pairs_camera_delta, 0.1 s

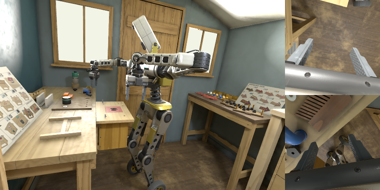R -466 -94 1330, -10 96 25, 20 -22 95, 65. L -39 16 754, -10 97 24, 94 2 33, 80. Base. Camera 1251, 10 -96 -25

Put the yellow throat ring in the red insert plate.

R: position x=-33 y=-16 z=+42 rotation rx=+0.3 ry=-0.1 rz=+0.2 | L: position x=+0 y=+0 z=+0
